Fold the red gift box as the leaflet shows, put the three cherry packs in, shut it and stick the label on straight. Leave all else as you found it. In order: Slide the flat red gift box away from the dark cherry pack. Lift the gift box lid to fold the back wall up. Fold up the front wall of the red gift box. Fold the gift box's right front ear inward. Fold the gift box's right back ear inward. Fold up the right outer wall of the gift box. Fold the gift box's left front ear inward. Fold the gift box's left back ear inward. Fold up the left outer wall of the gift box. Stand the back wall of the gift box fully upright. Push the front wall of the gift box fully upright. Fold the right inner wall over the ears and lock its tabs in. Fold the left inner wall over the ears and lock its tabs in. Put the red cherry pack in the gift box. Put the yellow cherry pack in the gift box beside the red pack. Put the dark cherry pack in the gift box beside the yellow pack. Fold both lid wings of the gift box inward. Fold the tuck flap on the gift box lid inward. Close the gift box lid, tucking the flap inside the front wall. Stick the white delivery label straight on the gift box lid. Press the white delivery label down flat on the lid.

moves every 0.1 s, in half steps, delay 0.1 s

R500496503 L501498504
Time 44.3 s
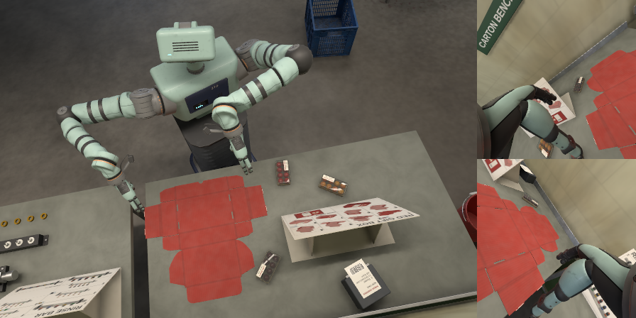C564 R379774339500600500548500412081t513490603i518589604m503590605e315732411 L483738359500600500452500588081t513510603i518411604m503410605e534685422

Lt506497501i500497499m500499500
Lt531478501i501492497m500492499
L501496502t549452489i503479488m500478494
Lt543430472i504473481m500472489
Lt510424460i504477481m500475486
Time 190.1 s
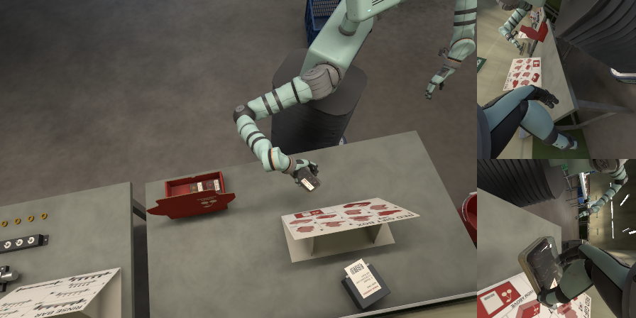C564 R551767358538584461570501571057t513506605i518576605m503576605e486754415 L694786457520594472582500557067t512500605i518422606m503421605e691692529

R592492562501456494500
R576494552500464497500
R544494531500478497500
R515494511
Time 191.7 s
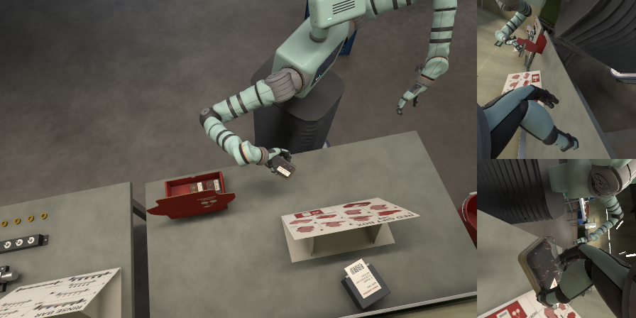C564 R509766366542583463567500575057t513506605i518576605m503576605e441755420 L651786433515594469591500542067t512500605i518422606m503421605e661692505

B451455454
B452456456
B454458457
B457461460
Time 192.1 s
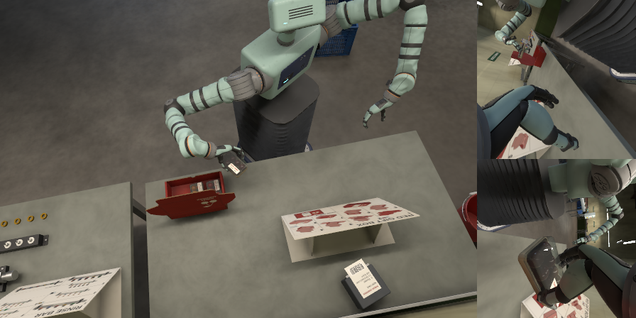C564 R463766372537583458576499565057t513506605i518576605m503576605e404755435 L613786419511594467596500530067t512500605i518422606m503421605e634692489

B462465464
B468470470
B474476476
B482483482
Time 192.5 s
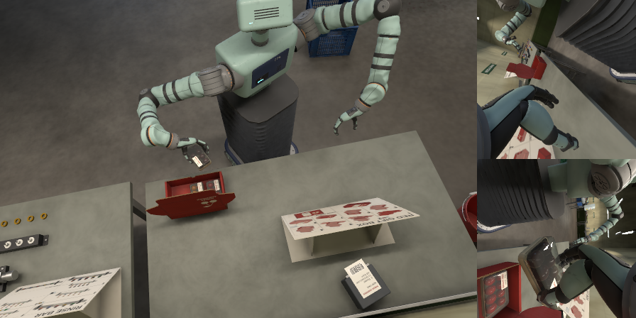C564 R431766381532583454583499557057t513506605i518576605m503576605e380755448 L585786413507594466598499520067t512500605i518422606m503421605e614692481

B489489489
B496495495
B498493495
B497484489
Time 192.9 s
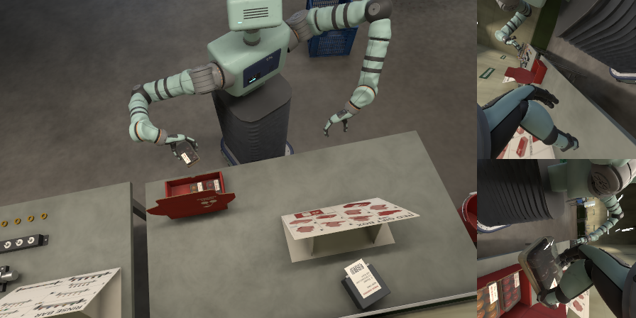C564 R426766383531583453584500555057t513506605i518576605m503576605e374755451 L581786411506594466598500518067t512500605i518422606m503421605e609692478

B494473481
B491463474
B489455468
B487447463
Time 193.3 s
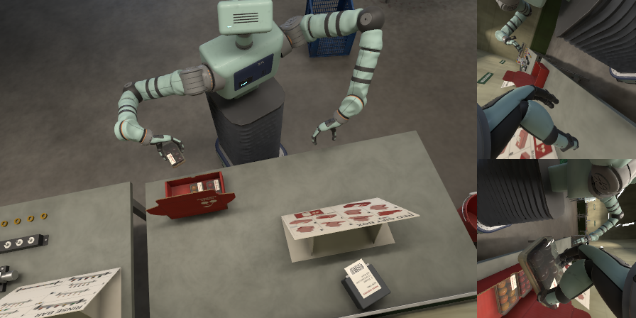C564 R398766383527583451588500547057t513506605i518576605m503576605e357755455 L555786397503594466600500509067t512500605i518422606m503421605e592692463

B486442459
B484439456
B483437454
B483436454
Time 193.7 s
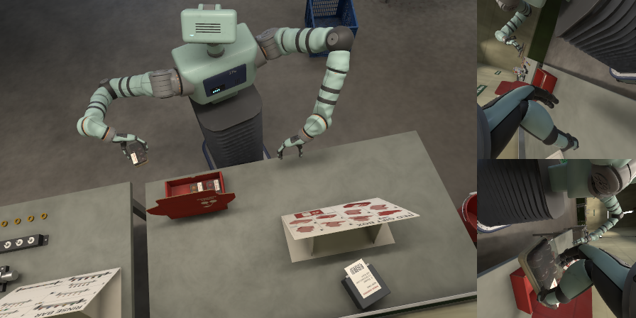C564 R364766387520583448593500536057t513506605i518576605m503576605e327755465 L521786382499594466600500497067t512500605i518422606m503421605e562692442

B484437456
B485440458
R504496502 B487446461
B488453466
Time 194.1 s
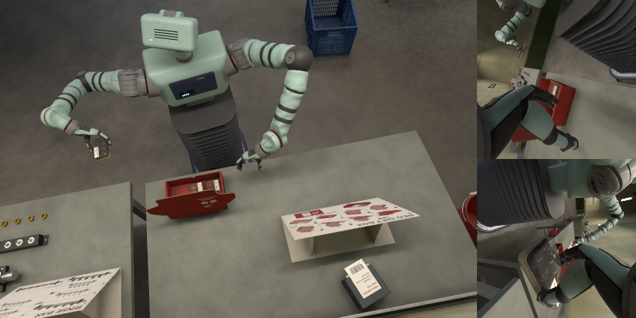C564 R324767396514583446597499524057t513506605i518576605m503576605e299755478 L480786371495594466599499484067t512500605i518422606m503421605e529692425

B490460472
B492469478
B495479485
B498489492
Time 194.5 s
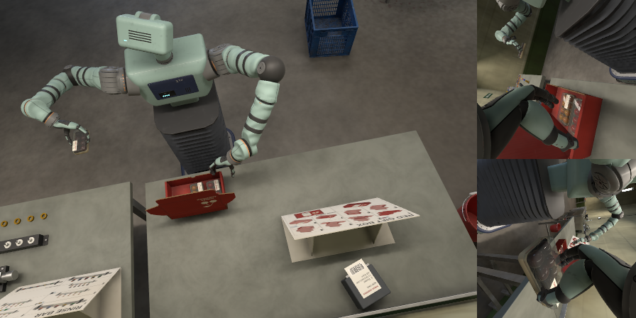C564 R304767404510583445599499517057t513506605i518576605m503576605e285756487 L457786368493594467597499477067t512500605i518422606m503421605e511692418

hold
hold
hold
hold
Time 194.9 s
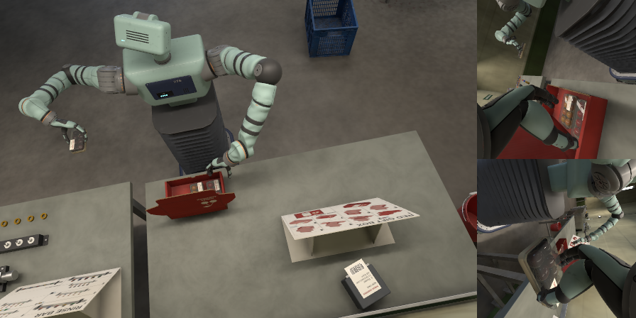C564 R305766403509583445599500517057t513506605i518576605m503576605e284755487 L458786367492594467597500477067t512500605i518422606m503421605e510692417

hold
hold
hold
hold
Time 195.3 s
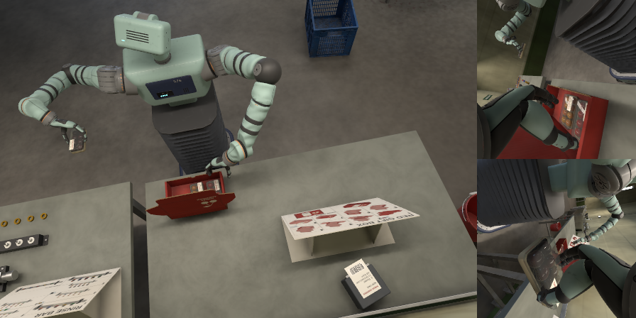C564 R304766403510583445599499517057t513506605i518576605m503576605e284755487 L457786367492594467597500477067t512500605i518422606m503421605e510692417

hold
R506498498 L504496502501498502500i500499500m500501500
R522504479 L511492504509488508500t500495500i500505500m500506500e522512511
R543512454 L525490505516474516500t500489500i500511500m500512500e543524524
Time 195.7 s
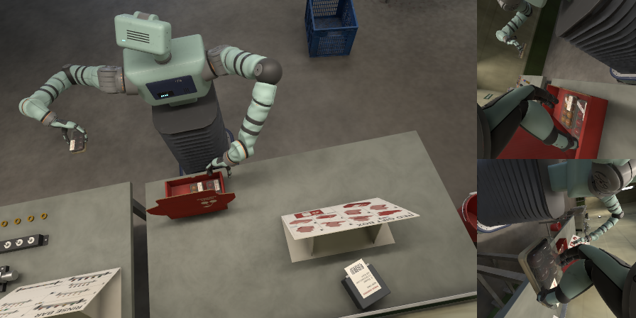C564 R307768400510583445599499517057t513506605i518576605m503576605e284756485 L459785368491595471599505484062t512498605i518424606m503424605e512693418

R562520431 L538486505522462523500t500489500e559534537
R576522417 L543486506528456528500t500497500i500501500m500501500e561538543
R579522414 L546484506531454529500i500501500m500501500e557536547
R581524416 L546484509531454529500t500502500e556542552
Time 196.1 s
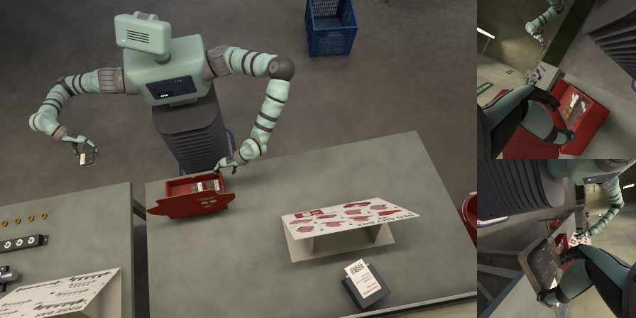C564 R321773384510583446599500517057t513506605i518576605m503576605e279760467 L467783369480597484596522515050t512492605i518430606m503430605e524701427

R583524419 L544484510530454530500t500496500i500504500m500503500
R588522425 L544484510530454530500t500499500i500501500
R596520437e510510399 L542486504530454530500i500501500m500501500e529522541
R606520449e518516399 L537488498530454530500t500496500i500504500m500502500e524524535
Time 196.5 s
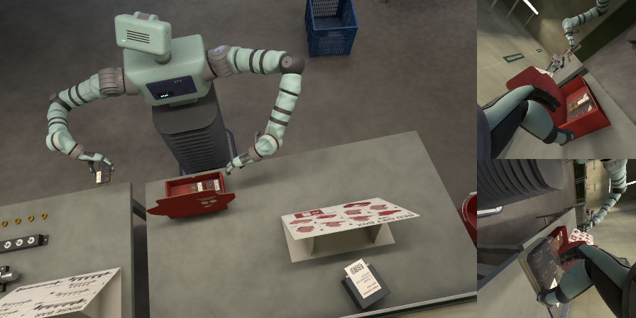C564 R340779367509583446599500517057t513506605i518576605m503576605e279761444 L476780370462592496577534553046t512491605i518432606m503432605e533706438

R614518466e527518403 L532490489531454529500t500500499i500501500m500501500
R619516478e538526404 L528492477531454529500t500495500i500503500m500502500
R621512481e549532403 L521492469528454528500t500500499i500499500m500499500
R623514482 L516496463528452528500t500499500m500499500
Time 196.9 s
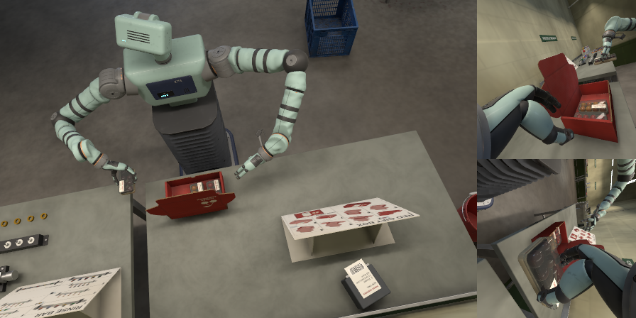C564 R369784359509583445599500516057t513506605i518576605m503576605e287766423 L482778364440580500540530586041t513488604i518434606m504433605e535709441

R621514483 L515496462530452527500t500501500
R621514483 L515496462530454530500
R621514483 L512494461530454530500
R619512485 L514494463528454528500
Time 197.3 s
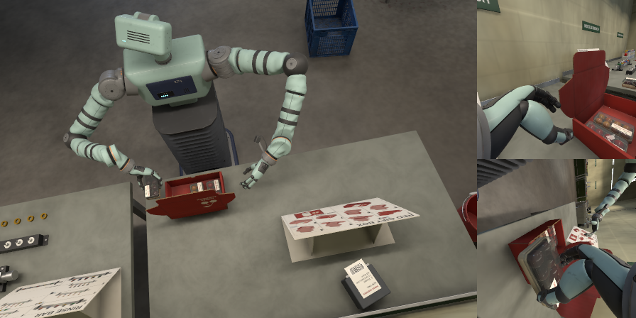C564 R392788355509583445599500516057t513506605i518576605m503576605e304773404 L484778356426567495507515599043t513488604i518433606m503433605e535711438

R608512486 L512496467526458525500
R589510489 L510496474522464521500
R553504495 L504494486512478511500
hold
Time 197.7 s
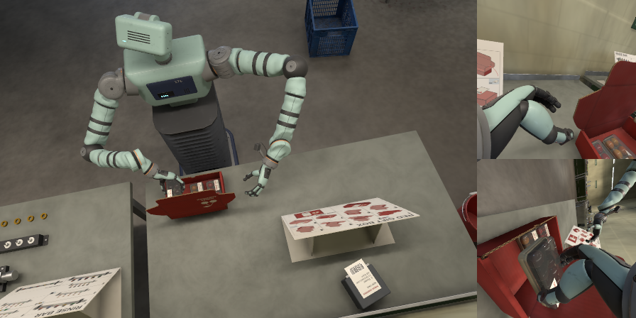C564 R411790352509583445599500517057t513506605i518576605m503576605e320777394 L486777350419557485480498598043t513489604i518433606m503433605e534711437

hold
hold
hold
L498498501
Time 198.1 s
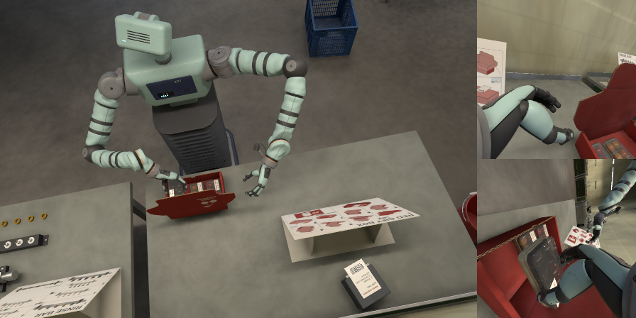C564 R411790352509583445599500517057t513506605i518576605m503576605e320777394 L486777350419557484480498598043t513489604i518433606m503433605e534711438

hold
R497498503
hold
hold
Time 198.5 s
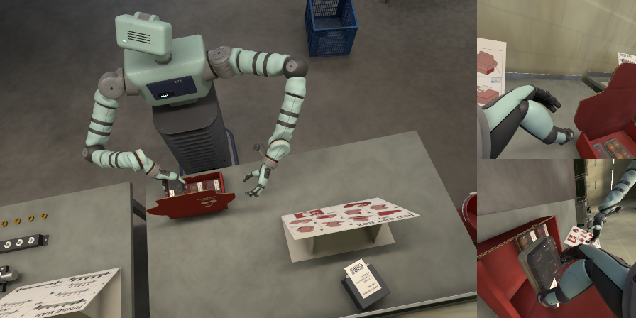C564 R411790352510583445599500517057t513506605i518576605m503576605e320777395 L486777350420557485480498598043t513489604i518433606m503433605e534711438

hold
R501520492
R504546483
R503556487
R500558497
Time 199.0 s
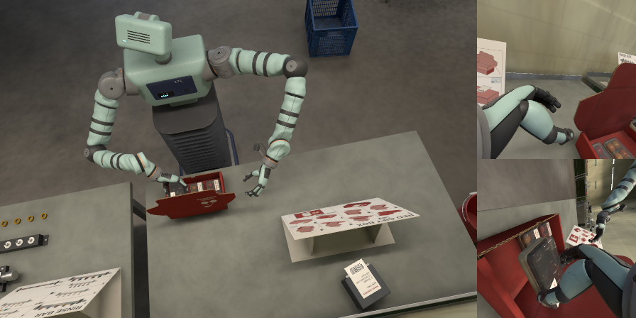C564 R411799349509583445599500517057t513506605i518576605m503576605e321781397 L486777350420557485480498598043t513489604i518433606m503433605e534712437

R500550503
R504540505
R509528505
R514516504
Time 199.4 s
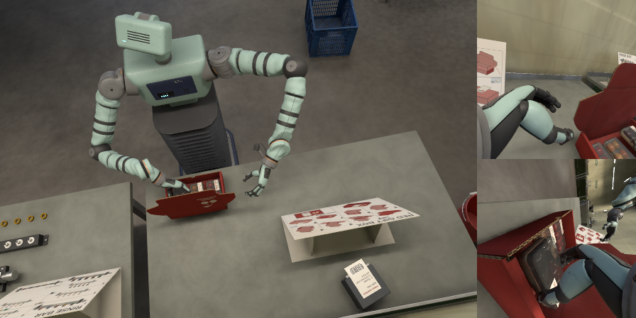C564 R413809350510583445599500517057t513506605i518576605m503576605e323786401 L486777350420557484480498598043t513489604i518433606m503433605e534711438

R514506504
R512500505
R508498504
R501498502
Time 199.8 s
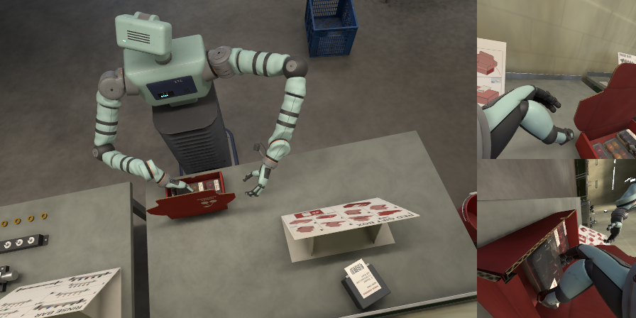C564 R415810350510583445599500517057t513506605i517575605m503576605e325787401 L486777350420557484480498598043t513489604i518433606m503433605e534711437

R489496499
R480496498
R480496498
R484500500
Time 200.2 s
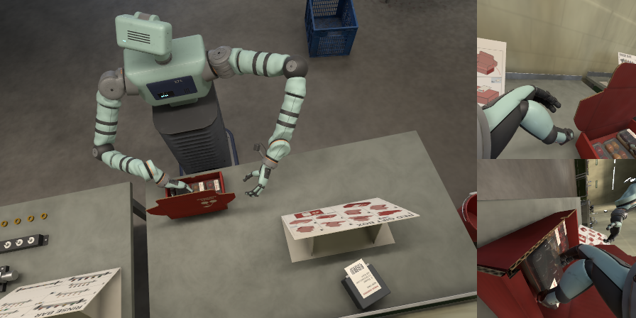C564 R413810350510583445599500517057t513506605i518576605m503576605e323786402 L486777350419557485480498598043t513489604i518433606m503433605e534712437

R491510502
R497518503e500502503
R498518501
R498512501
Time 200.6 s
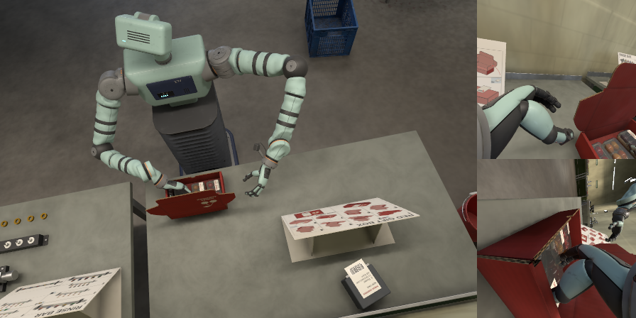C564 R412814350510583445599500517057t513506605i518576605m503576605e322787403 L486777350420557484480498598043t513489604i518433606m503433605e534711437

R498506501
hold
hold
Rt501508499i499495500m501497500
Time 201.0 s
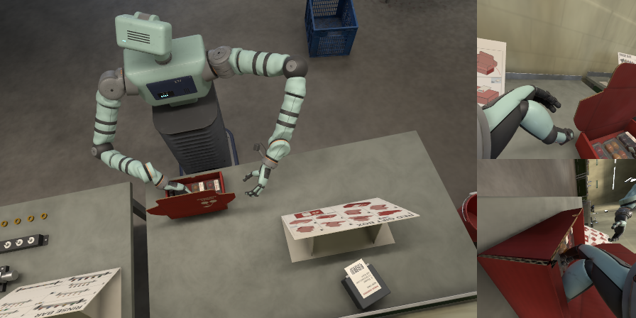C564 R412815350510583445599500517057t513506605i518576605m503576605e322788403 L486777350420557484480498598043t513489604i518433606m503433605e534711437

Rt500503500i500498500m500499500
Rt500499500i500501500m500501500
Rt500499500i500502500m500502500
Rt500499500i500502500m500502500
